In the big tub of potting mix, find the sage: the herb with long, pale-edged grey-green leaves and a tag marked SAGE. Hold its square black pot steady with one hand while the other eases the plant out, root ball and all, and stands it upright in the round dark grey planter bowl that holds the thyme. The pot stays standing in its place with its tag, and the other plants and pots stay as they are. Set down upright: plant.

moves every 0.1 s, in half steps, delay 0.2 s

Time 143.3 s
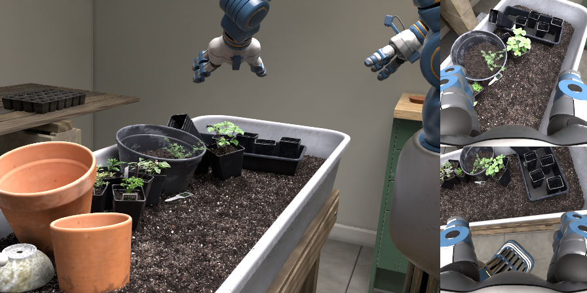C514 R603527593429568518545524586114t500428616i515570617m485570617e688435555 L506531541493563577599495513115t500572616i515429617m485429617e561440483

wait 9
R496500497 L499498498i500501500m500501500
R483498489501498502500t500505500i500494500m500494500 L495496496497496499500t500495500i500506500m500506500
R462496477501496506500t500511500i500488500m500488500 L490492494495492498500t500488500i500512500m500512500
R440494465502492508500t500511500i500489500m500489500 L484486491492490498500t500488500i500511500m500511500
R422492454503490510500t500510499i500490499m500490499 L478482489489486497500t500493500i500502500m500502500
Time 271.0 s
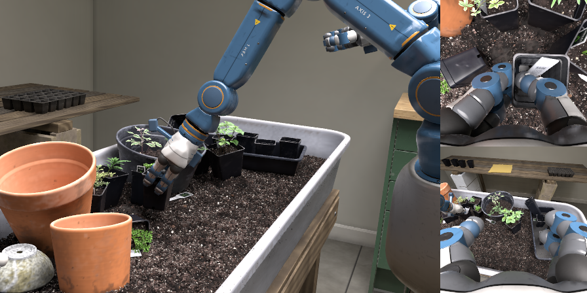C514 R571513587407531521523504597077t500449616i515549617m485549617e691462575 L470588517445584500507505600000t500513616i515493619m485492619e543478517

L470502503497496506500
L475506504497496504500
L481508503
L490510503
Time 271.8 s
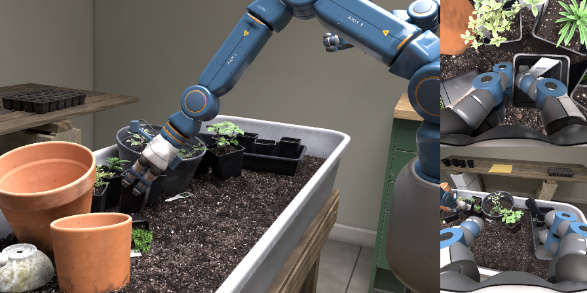C514 R571513587407531521523504597077t500449616i515549617m485549617e691462575 L459591518441580494502508600000t500513616i515493619m485492619e540487524

L499500498
hold
hold
hold
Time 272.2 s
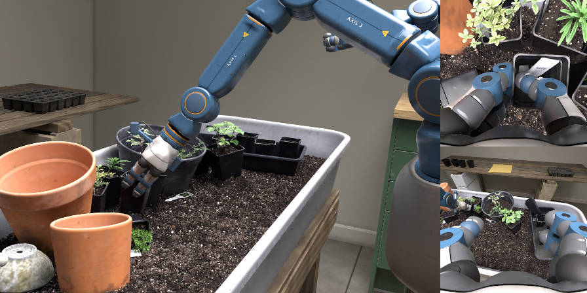C514 R571513587407531521523504597077t500449616i515549617m485549617e691462575 L459591518441580494502508600000t500513616i515493619m485492619e540487524

hold
hold
hold
hold
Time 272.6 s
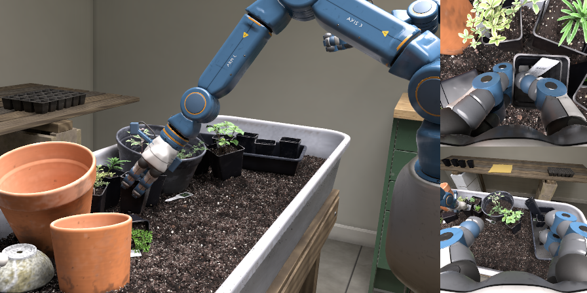C514 R571513587407531521523504597077t500449616i515549617m485549617e691462575 L459591518440580495502508600000t500513616i515493619m485492620e540487524

Lt500495497m500499500
Lt500498499
Lt500501500i500499500
Lt500501500i500498501m500498500
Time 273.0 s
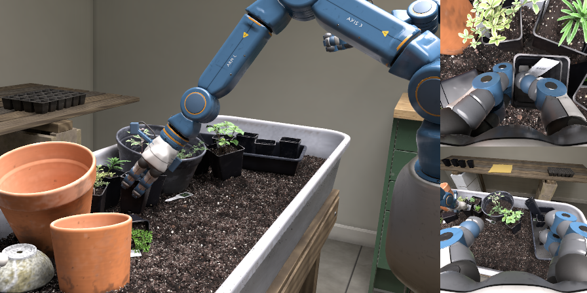C514 R571513587407531521523504597077t500449616i515549617m485549617e691462575 L459591518440580495502508600000t500513616i515493619m485492620e540487524

Lt500502499i500497501m500498497
Lt500502499i500497499m500495498
Lt500504500i500492497m500491497
Lt500511500i500483497m500484499
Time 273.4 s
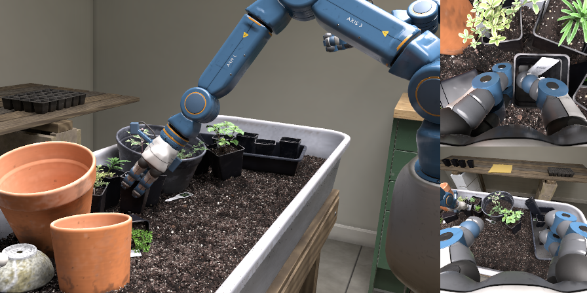C514 R571513587407531521523504597077t500449616i515549617m485549617e691462575 L459591518440580495502508600000t500515616i515493619m485492620e540487524

Lt500515500i500480498m500479502
Lt500518500i500477500m500482501
Lt500518500i500479500m500481500
Lt500519500i500479500m500481499
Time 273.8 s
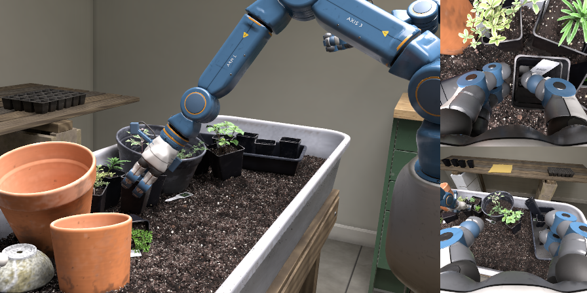C514 R571513587407531521523504597077t500449616i515549617m485549617e691462575 L459591518440580495502508600019t500524616i515484617m485481617e540487523

Lt500519500i500478500m500479500
Lt500520500i500478500m500478500
Lt500518500i500478500m500478500
Lt500514500i500483500
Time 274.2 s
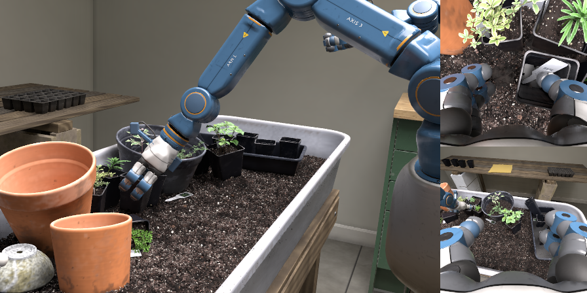C514 R571513587407531521523504597077t500449616i515549617m485549617e691462575 L459591518440580495502508600062t500545616i515461617m485460617e540487523

Lm500490499
hold
hold
hold
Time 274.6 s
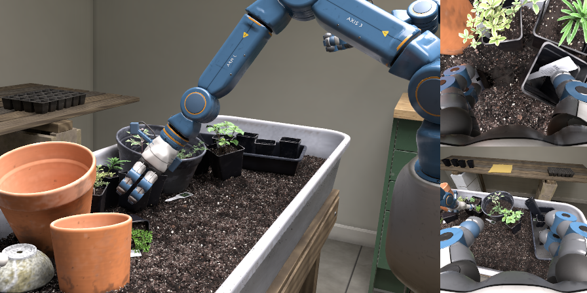C514 R571513587407531521523504597077t500449616i515549617m485549617e691462575 L459591518440580495502508600101t500563616i515439618m485440618e540487523

hold
L502496499
L501494497
L503490496
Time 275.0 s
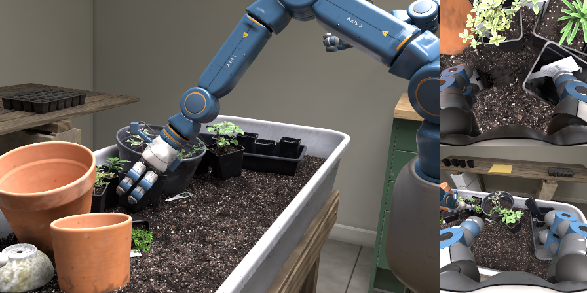C514 R571513587407531521523504597077t500449616i515549617m485549617e691462575 L459591518440580495502508600104t500564616i515438618m485438617e540487523

L504486495
L504482495
L506480494
L506480494498500496500
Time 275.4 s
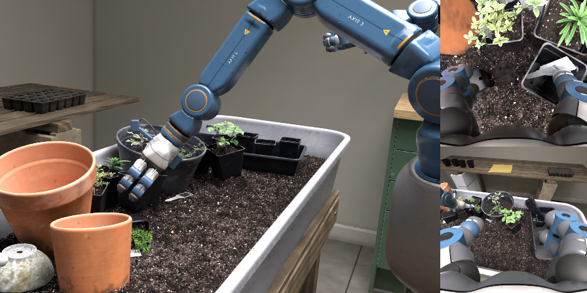C514 R571513587407531521523504597077t500449616i515549617m485549617e691462575 L460589517440580495502508600104t500564616i515438618m485438617e541485523

L505480497496500493500
L503480496494498494500
L502484495494498494500
L504490495493500492500
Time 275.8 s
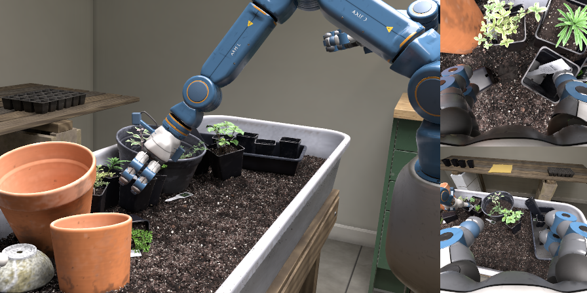C514 R571513587407531521523504597077t500449616i515549617m485549617e691462575 L461585516443582493502509600104t500564616i515438618m485438617e542482522

L503492494493500492500
L501494493494498494500
L501496493496498493500e497500495
L502496495495498491500e496500493
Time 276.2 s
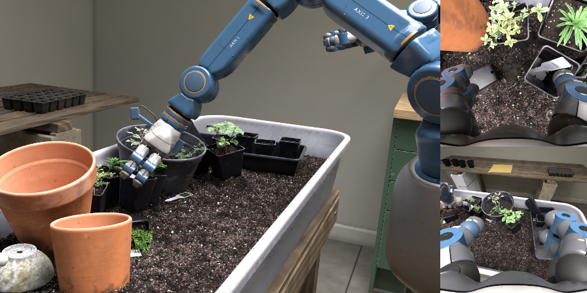C514 R571513587407531521523504597077t500449616i515549617m485549617e691462575 L461582515447584489502514599104t500564616i515438618m485438617e544481523

L502496495493498492500
L502496495493500492500
L500498496494500494500
L499496494494498494500
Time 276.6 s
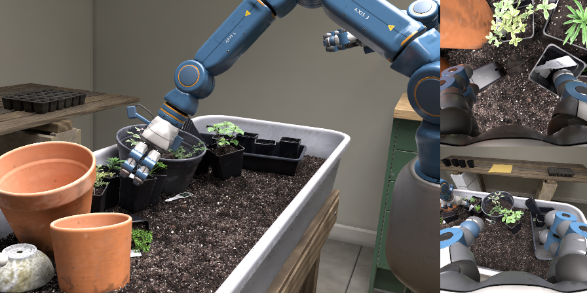C514 R571513586407531521523504597077t500449616i515549617m485549617e691462575 L462582514452586485501518598104t500564616i515438618m485438617e543481522

L502496495493498492500
L502496495493500492500
L500496496494500494500
L500496496496498493500
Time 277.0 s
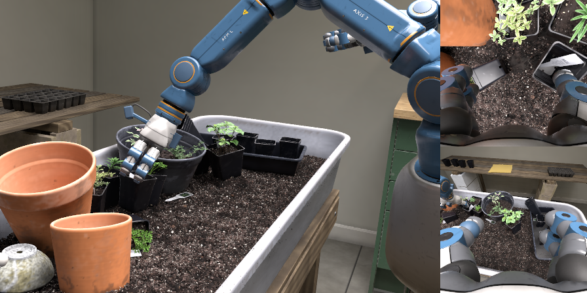C514 R571513587407531521523504597077t500449616i515549617m485549617e691462575 L462581513457588480502523597104t500564616i515438618m485438617e543482523

L500496496495498491500
L502496495493498492500
L500496496494500494500
L500496496494500494500
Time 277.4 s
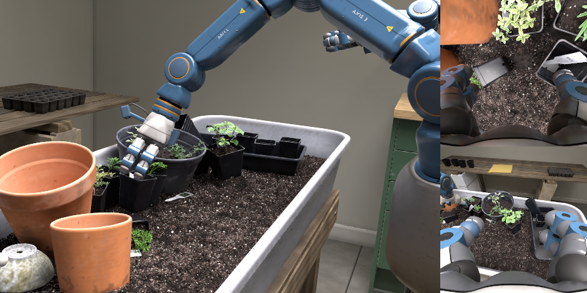C514 R571513587407531521523504597077t500449616i515549617m485549617e691462575 L462580512462590477502526596104t500564616i515438618m485438617e542483523

L499496494493498492500
L501496493493498492500
L500496496494498494500
L500496496497500495500
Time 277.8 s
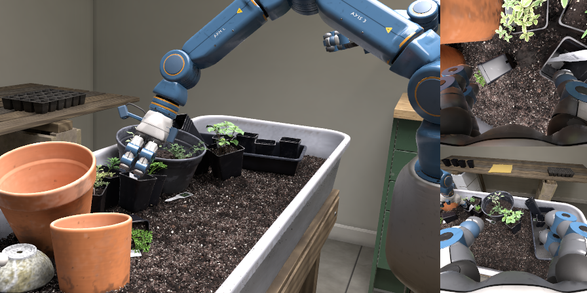C514 R571513587407531521523504597077t500449616i515549617m485549617e691462575 L462579511467590472503531595104t500564616i515438618m485438617e542484523

hold
L501498497500500500500
hold
hold
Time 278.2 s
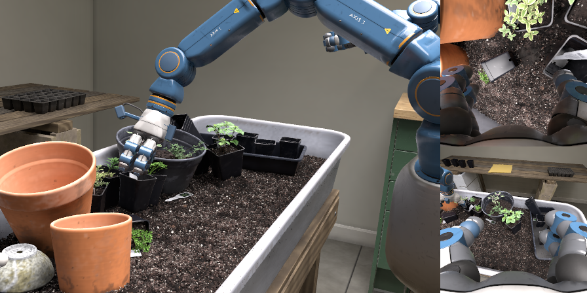C514 R571513587407531521523504597077t500449616i515549617m485549617e691462575 L461579510471591470504533594104t500564616i515438618m485438617e541485523

hold
L498504508499498494500
L497510515499496485500
L496514518498496483500
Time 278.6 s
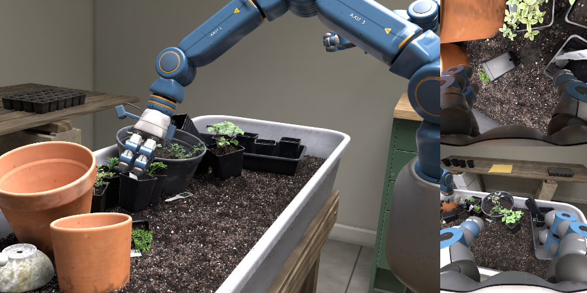C514 R571513587407531521523504597077t500449616i515549617m485549617e691462575 L462579510471591469504533594104t500564616i515438618m485438617e541485523

L496516518498496483500
L497520511498498488500
L497524504498498492500
L497526499
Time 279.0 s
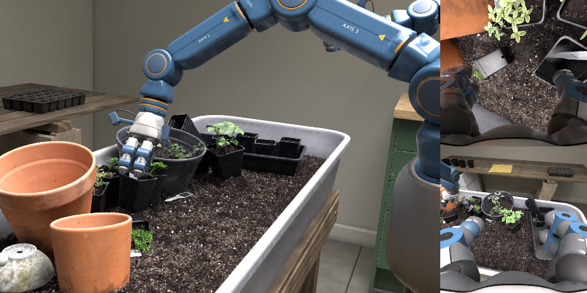C514 R571513587407532521523504597077t500449616i515549617m485549617e691462575 L461582514484593467505534594104t500564616i515438618m485438617e537493523

L497524499498500496500
L497520499
L497516499499500498500
L499514498
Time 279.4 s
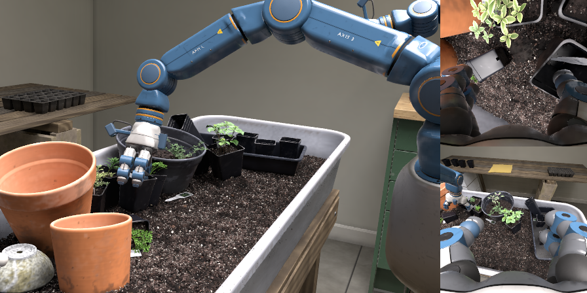C514 R571513587407531521523504597077t500449616i515549617m485549617e691462575 L460588514487593465506536593104t500564616i515438618m485438617e534499524

L499512498
L499512498499500498500
L499510498
L499506498
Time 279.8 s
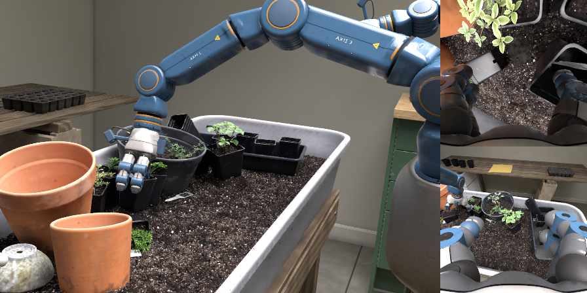C514 R571513587407531521523504597077t500449616i515549617m485549617e691462575 L460591514488593465506536593104t500564616i515438618m485438617e533502524

hold
hold
hold
hold
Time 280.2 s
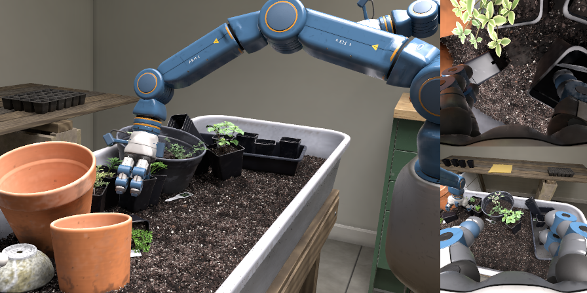C514 R571513587407531521523504597077t500449616i515549617m485549617e691462575 L459592514489593465506536593104t500564616i515438618m485438617e533504524

hold
L500502500
L499506498
L499506498501500502500
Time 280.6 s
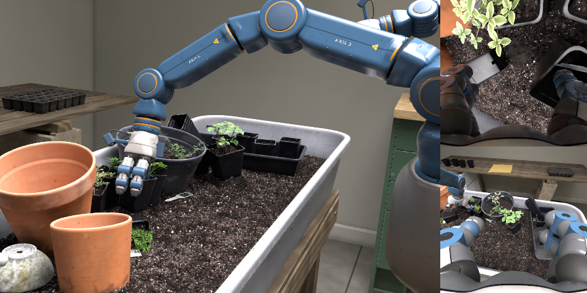C514 R571513587407531521523504597077t500449616i515549617m485549617e691462575 L459592514489593465506536593104t500564616i515438618m485438617e533504524

L499502498502500504500
L497498499503500505500
L497498499504502507500
L497498499508502510500
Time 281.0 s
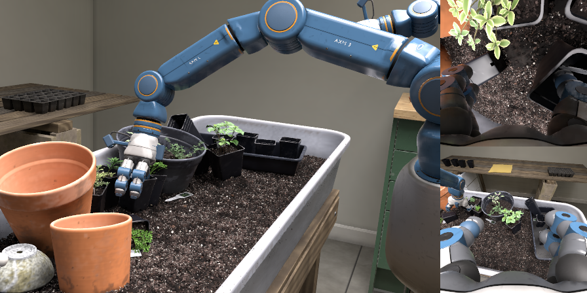C514 R571513587407531521523504597077t500449616i515549617m485549617e691462575 L459593514487593465506536593104t500564616i515438618m485438617e533504524

L495496498508502511500
L495496498508502511500
L496498497508502510500
hold
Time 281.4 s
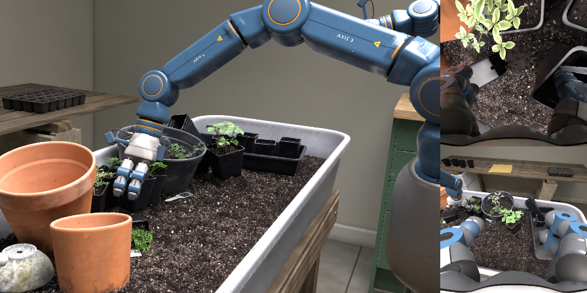C514 R571513587407531521523504597077t500449616i515549617m485549617e691462575 L458593514480593470505531595104t500564616i515438618m485438617e534500523

L500498500501500502500
hold
hold
hold
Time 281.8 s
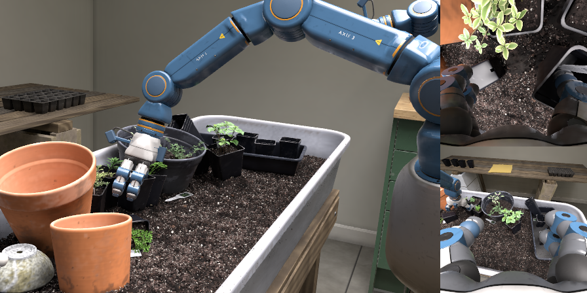C514 R571513587407531521523504597077t500449616i515549617m485549617e691462575 L458592514476593473504529596104t500564616i515438618m485438617e534498523

hold
L499502498
L497502499
hold
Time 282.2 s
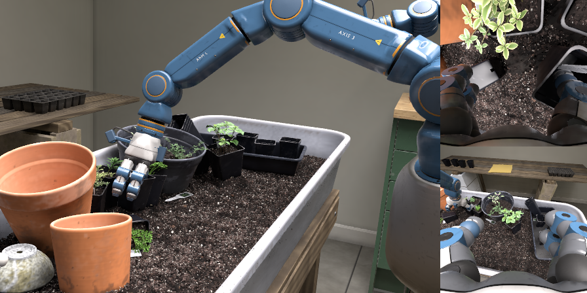C514 R571513587407531521523504597077t500449616i515549617m485549617e691462575 L458592514476593473504529596104t500564616i515438618m485438617e534498523

hold
hold
hold
hold
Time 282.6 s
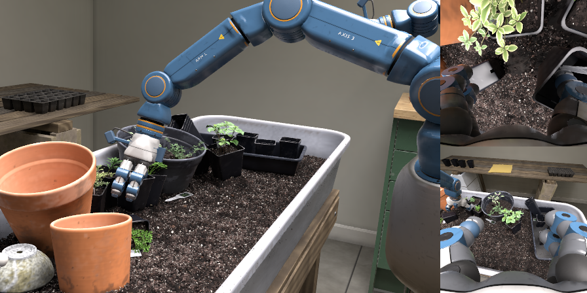C514 R571513587407531521523504597077t500449616i515549617m485549617e691462575 L457593514476593473504529596104t500564616i515438618m485438617e534498523

hold
hold
hold
hold
